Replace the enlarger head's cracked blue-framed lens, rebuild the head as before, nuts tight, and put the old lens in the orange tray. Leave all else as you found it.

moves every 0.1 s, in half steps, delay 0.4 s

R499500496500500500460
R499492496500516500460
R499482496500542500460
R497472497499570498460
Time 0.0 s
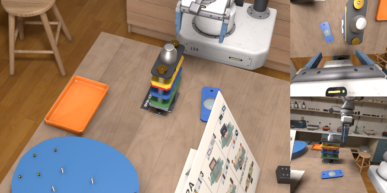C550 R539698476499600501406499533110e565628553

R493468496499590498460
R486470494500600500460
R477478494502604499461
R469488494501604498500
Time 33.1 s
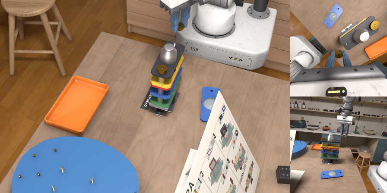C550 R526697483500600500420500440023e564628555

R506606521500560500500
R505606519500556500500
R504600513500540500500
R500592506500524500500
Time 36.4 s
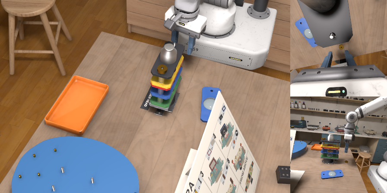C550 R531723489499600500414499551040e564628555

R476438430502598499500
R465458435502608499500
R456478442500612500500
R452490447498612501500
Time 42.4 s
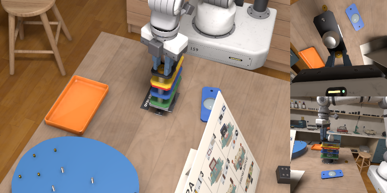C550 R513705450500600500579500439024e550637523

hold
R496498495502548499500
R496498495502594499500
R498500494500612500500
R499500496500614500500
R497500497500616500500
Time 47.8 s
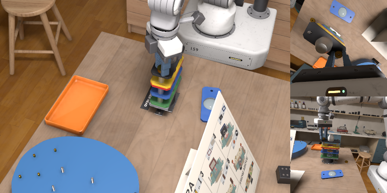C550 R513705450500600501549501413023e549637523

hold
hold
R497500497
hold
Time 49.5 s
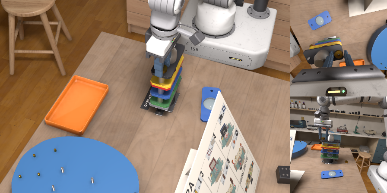C550 R513705450500600500445500416033e550637523

R496500495500614500500
R496500495500612500500
R499500496500612500500
R496500495501614498500
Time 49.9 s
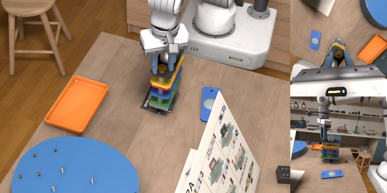C550 R513705450500600500401500485033e550637523

R498500494499614498500
R496500495500614500500
R499500496502612499500
R499500496502612499500
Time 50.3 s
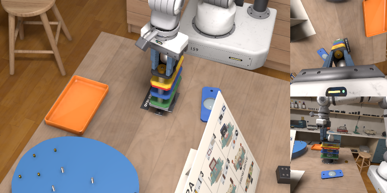C550 R513705450500600500423500564033e550637523

R496500495500614500500
R496498495500614500500
R497498497499614498500
R497500497500614500500
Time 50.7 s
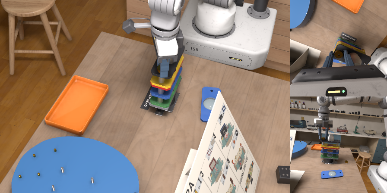C550 R513705450500600501497499600033e550637523

R499500496500614500500
R498500494500604500467
R496500495500566500500
hold
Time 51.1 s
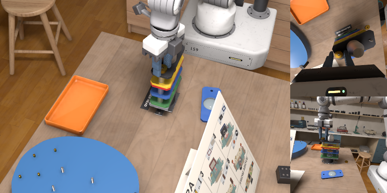C550 R513705450500600500573500568033e549637523

R498500494500504500500
hold
hold
hold
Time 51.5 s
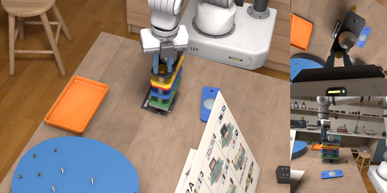C550 R513705450500600500599500514024e550637523

hold
R496500495500452500500
R496500495500406500500
R496500495500388500500
R496500495500388500500
R496500495500386500500
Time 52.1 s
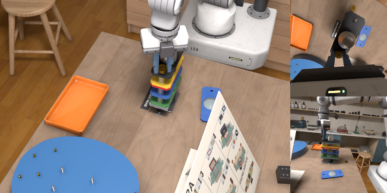C550 R513705450500600500599500513023e550637523

R496498495500386500500
R496500495500386500500
R496500495500386500500
R496500495498386501500
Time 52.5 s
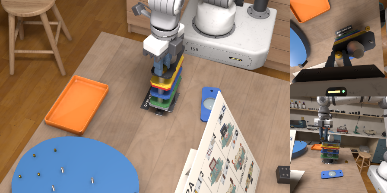C550 R513705450500600500554500584023e550637523

R496500495498388501500
R496498495498388501500
R496498495500386500500
R496498495498386501500
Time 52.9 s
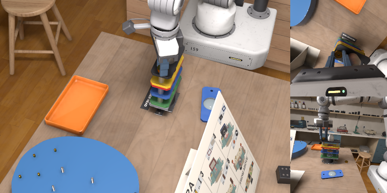C550 R513705450500600501472500596023e549637523

R496500495498386501500
R496500495498386501500
R496500495500386500500
R496498495501388502500
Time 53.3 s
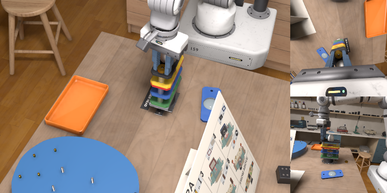C550 R513705450500600501410500543023e549637523

R496498495499388502500
R496500495498386501500
R496500495498386501500
R496500495501386502500
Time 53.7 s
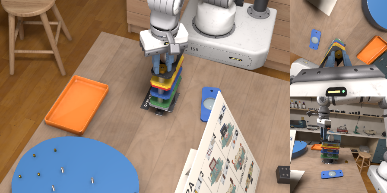C550 R513705450500600500408500461023e549637523

R496500495499386502500
R496500495498386501500
R496498495500386500500
R496500495500386500500
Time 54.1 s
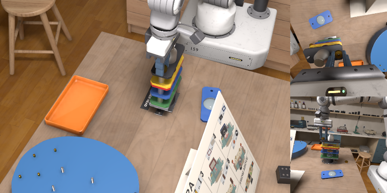C550 R513705450500600500458500409023e549637523

R496500495498394501510
R496500495498434501500
R496500495500476500500
hold
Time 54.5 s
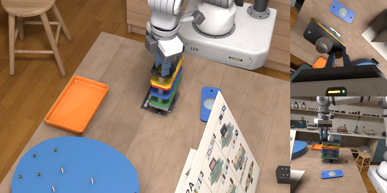C550 R513705450500600501550501413023e549637523

hold
R499498496
hold
hold
